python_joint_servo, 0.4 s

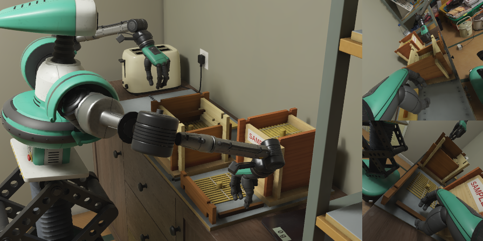R joints -43 104 30 83 141 -72 -101, 437 -421 58, -1 0 -100, 3 100 0, 31, tips 15 24 124, 24 70 125, 6 69 125, -10 40 66, -21 39 59. L joints 95 71 -68 123 109 -70 -16, 415 152 227, -1 0 -100, -37 93 0, 27, tips 15 -26 125, 24 -67 126, 6 -68 126, -10 -40 66, -21 -39 59. Torso joints 215. Base. Camera -234 -1419 842, 39 82 -41, 90 -43 0
right.servo_j([-0.744, 1.824, 0.527, 1.452, 2.469, -1.261, -1.763])
right.gripper.move(0.031)
right.move_thumb(0.015, 0.024, 0.124)
right.move_index(0.024, 0.070, 0.125)
right.move_middle(0.006, 0.069, 0.125)
right.move_ring(-0.010, 0.040, 0.066)
right.move_little(-0.021, 0.039, 0.059)
left.servo_j([1.655, 1.238, -1.195, 2.145, 1.897, -1.221, -0.280])
left.gripper.move(0.027)
left.move_thumb(0.015, -0.026, 0.125)
left.move_index(0.024, -0.067, 0.126)
left.move_middle(0.006, -0.068, 0.126)
left.move_ring(-0.010, -0.040, 0.066)
left.move_little(-0.021, -0.039, 0.059)
torso.move(0.215)
base.move(0.000, 0.000, 0.000)

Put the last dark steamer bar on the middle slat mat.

right.servo_j([-0.752, 1.821, 0.524, 1.457, 2.466, -1.244, -1.771])
right.move_ring(-0.010, 0.040, 0.065)
left.move_thumb(0.015, -0.025, 0.125)
left.move_index(0.023, -0.067, 0.126)
left.move_middle(0.006, -0.068, 0.125)
